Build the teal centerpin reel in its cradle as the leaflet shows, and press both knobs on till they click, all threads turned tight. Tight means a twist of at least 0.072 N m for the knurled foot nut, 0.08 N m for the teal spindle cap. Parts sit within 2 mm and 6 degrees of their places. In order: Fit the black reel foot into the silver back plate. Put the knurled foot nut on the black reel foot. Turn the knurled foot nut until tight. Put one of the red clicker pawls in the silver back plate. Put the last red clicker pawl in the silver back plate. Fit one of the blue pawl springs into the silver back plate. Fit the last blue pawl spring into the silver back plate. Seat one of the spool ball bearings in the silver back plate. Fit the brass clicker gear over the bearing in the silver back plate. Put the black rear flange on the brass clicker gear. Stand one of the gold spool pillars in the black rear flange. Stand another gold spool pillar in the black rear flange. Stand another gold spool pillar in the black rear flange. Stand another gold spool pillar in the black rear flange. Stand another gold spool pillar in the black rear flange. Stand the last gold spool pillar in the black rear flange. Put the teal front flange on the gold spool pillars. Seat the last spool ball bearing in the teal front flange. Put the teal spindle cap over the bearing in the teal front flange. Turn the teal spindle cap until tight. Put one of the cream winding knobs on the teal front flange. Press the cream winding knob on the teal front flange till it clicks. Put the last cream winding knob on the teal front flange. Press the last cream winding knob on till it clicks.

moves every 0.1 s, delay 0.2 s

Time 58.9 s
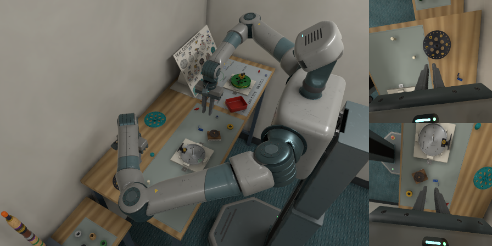C547 R532749501499600498415500553024e587662565 L445760430500600500413500549013e465695347

R556498573500553500500
R556500573500554500500
R556501574500554500500
R556503574500554500500
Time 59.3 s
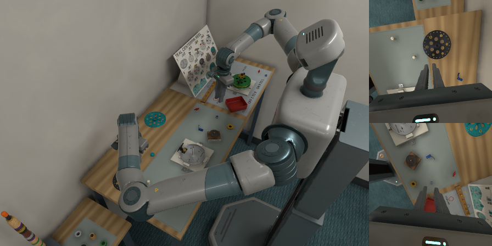C547 R549747525497600498456500590024e620662572 L445761430500600500413500549013e466695348

R556504573501554500500
R556505573501555500500
R556506573501554501500
R556507573501554501500
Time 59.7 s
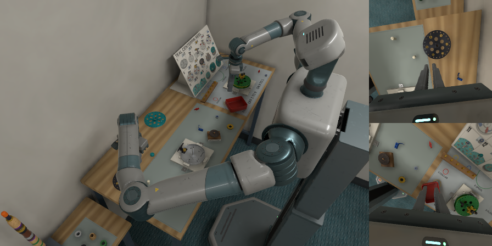C547 R566748548496600499514501599024e649663570 L445760430500600500413500549013e466695348

R556509573502552500500
R555510573502551500500
R555511573502550500500
R555513573502548500500e521502489
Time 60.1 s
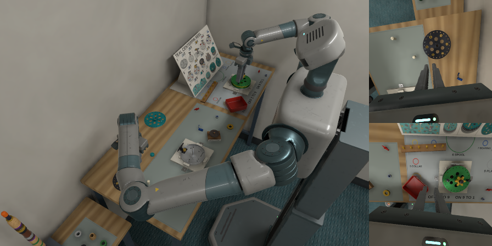C547 R584751571496600502566501575024e669664563 L445760430500600500413500549013e466695348

R555514572502546500500e514503492
R555516572502544500500e507504496
R554518571502542500500e499503500
R554521571502539499500
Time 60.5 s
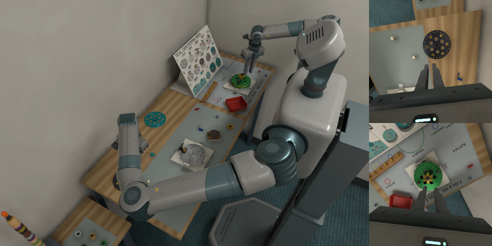C547 R601755594498600504595501531024e678664559 L445761430500600500413500549013e466695348

R552524570502536499500
R549530565502531499500
R543533558502527499500
R532534542502519499500e470507514
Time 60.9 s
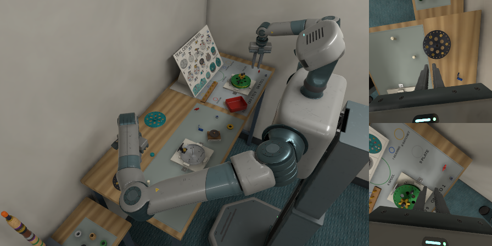C547 R618762616501600505599500487024e677665559 L445760431500600500413500549013e465695348

R519531526502512500500e473507512
R508521512e481503509
hold
hold
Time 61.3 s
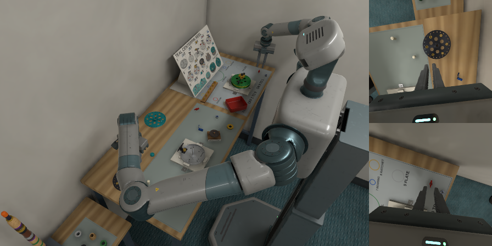C547 R629772631502600505593500463024e669667563 L445760431500600500413500549013e466695348

hold
hold
hold
hold
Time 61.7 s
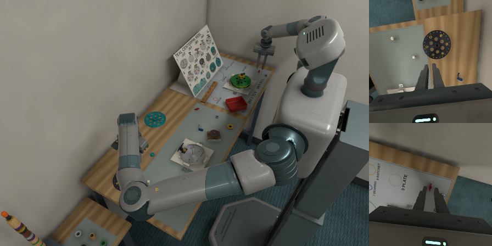C547 R630775633502600506592500462024e667667564 L445760430500600500413500549013e466695348

hold
R500498497
R499498496
hold
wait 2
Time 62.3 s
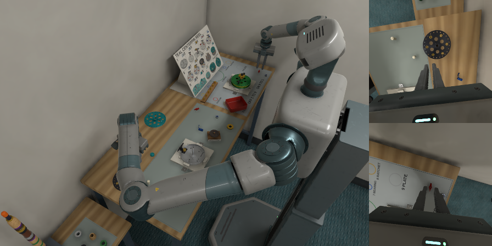C547 R629775632502600506592500462024e667667564 L445760430500600500413500549013e466695348

hold
R501503498
R501509498
R500514498500501499500
R500517498
R499517499
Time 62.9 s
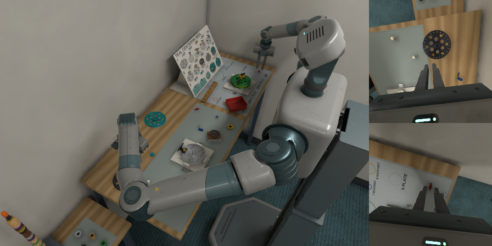C547 R629776632502600506592500462024e667667564 L445760430500600500413500549013e466695348

R500516498500500500500
R501510499
R501505498500500500476
hold
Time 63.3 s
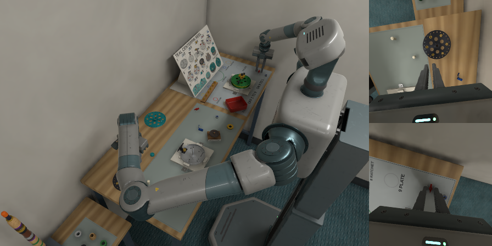C547 R629782632503600506592499461024e664669565 L445760431500600500413500549013e466695348

hold
hold
R500497499
R500489499
R499478497500499500500
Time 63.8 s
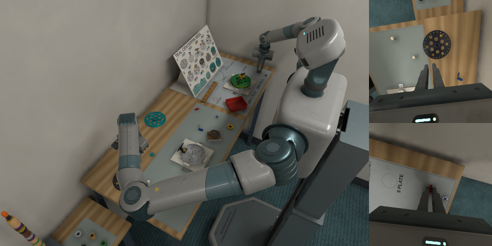C547 R629784632503600506592499461011e663669565 L445760430500600500413500549013e466695348

R493461487500494500500
R484449473500489500500
R473445456500483500500
R464448443500479500500e533494484
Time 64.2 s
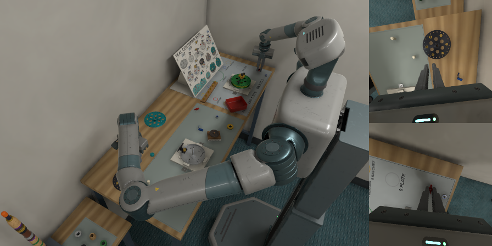C547 R629779631503600506593499462011e666668564 L445761431500600500413500549013e466695348

R458455434500476500500e526497486
R455461429499473500500e519500489
R453466426499470500500e510500494
R452470424499468500500e502500499
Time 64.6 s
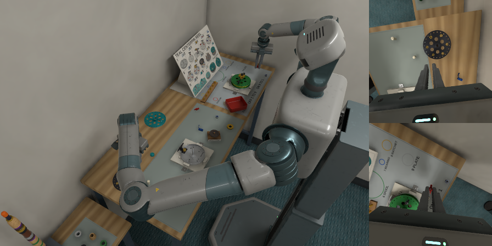C547 R619763616502600507598499482011e678665559 L445760430500600500413500549013e466695348

R451474422499466500500
R450476421499465500500
R448479421499463500500
R448481421498461500500
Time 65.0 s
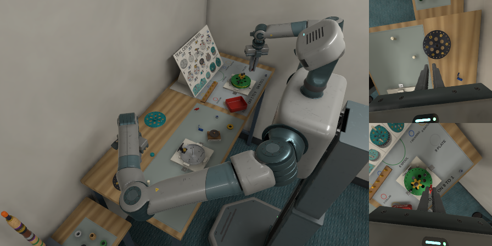C547 R604753594500600508599499514011e681664557 L445760430500600500413500549013e466695348

R446483422498459500500
R445484422498458500500e449497523
R442486424499457500500e438494524 Le500500502
R441487425499457500500e427492524
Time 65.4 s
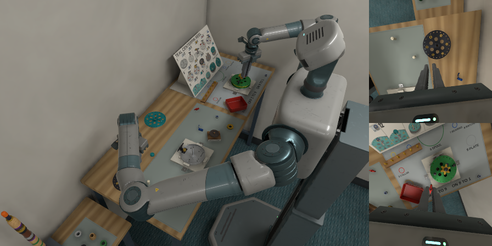C547 R587747571497600507585499552011e673664561 L445760430500600500413500549013e466695348

R439489427499458500500e418491522
R439490428499458500500e411490518
R440492427499459500500
R442493425499460500500
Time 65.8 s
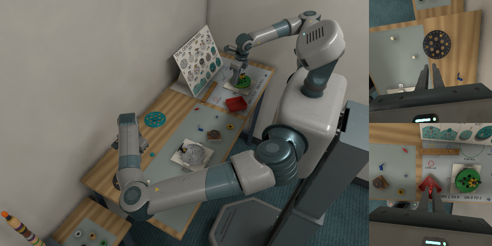C547 R569743548495600504553499585011e653662569 L445761431500600500413500549013e466695348

R445495423499461500500
R448497421499462501500e400496492
R452499418499463501500e399496484
R455500416499463501500e399497476
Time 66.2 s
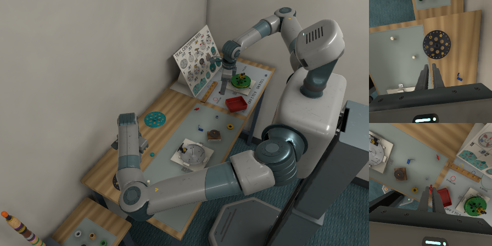C547 R550741526494600501512499599011e623660572 L445760430500600500413500549013e466695348

R459503415499464500500e400502468
R461505414499464500500e403505461
R462509414499465500500e407509455
R462512415499466501500e413510449
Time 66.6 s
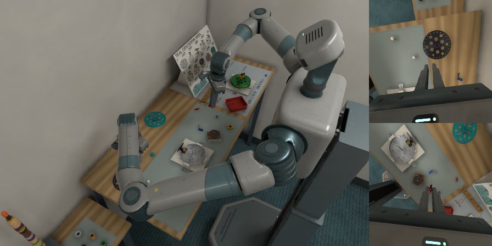C547 R535741501494600499472500596011e591658567 L445761430500600500413500549013e466695348

R461517417499467501500e418515442
R461524419499469501500e425519439
R461533424499472501500
R462543431499474501500
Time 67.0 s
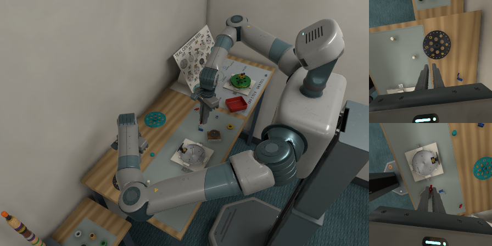C547 R522745475496600496439500579011e562661552 L445761430500600500413500549013e466695348

R470556446499478501500
R479564463499482501500
R489559480
R496547492500494501500
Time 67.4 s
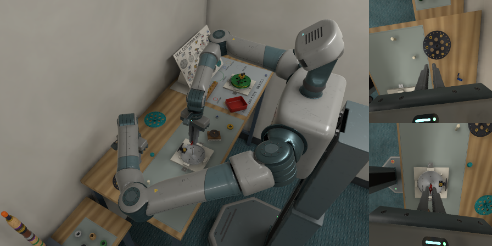C547 R509757453497600495419501558011e543670533 L445761430500600500413500549013e466695348

R499529498e499518494
R501515500e499507497
R501506500500500501500
R501501501
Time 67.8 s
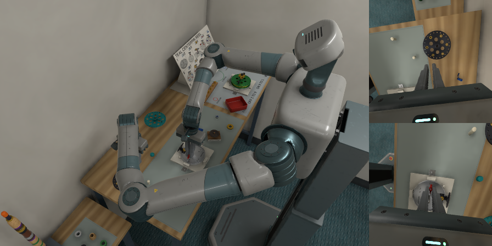C547 R506773447498600494413501550011e540681526 L445761430500600500413500549013e466695348

hold
hold
hold
hold
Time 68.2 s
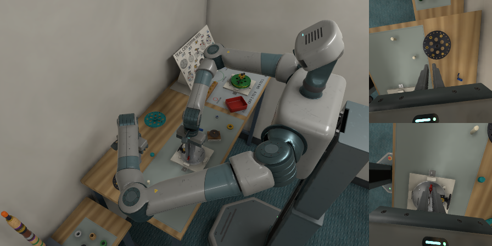C547 R506775447497600494413500549011e539682526 L445761430500600500413500549013e466695347

R502499501
R502500502
R502500503
hold
hold
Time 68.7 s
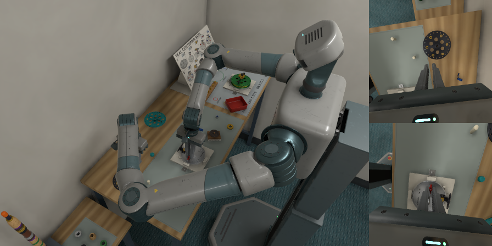C547 R506775448497600494413500550011e540682526 L445761430500600500413500549013e466695348

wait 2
R502501499500501500500
R503504499500502500500
R503507499
R502509500
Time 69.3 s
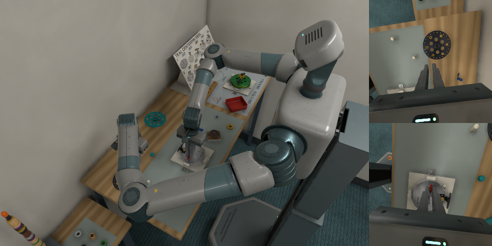C547 R506775448497600494413500550011e540682527 L445761430500600500413500549013e466695348

R502510500
R501510500
R502507500
hold
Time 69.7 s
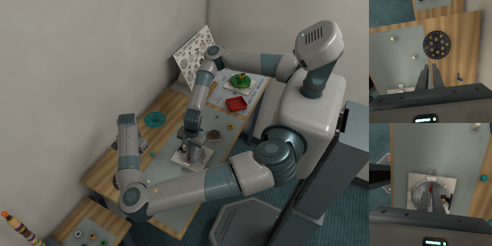C547 R507778448497600494414500551011e540684526 L445761430500600500413500549013e466695348

hold
hold
hold
R502500501500500500510
R502500501500500500507
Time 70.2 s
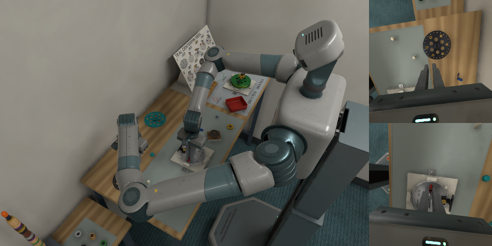C547 R507780448497600494414500551011e540685526 L445761430500600500413500549013e466695348

hold
R501500500
R501498500
R501491500
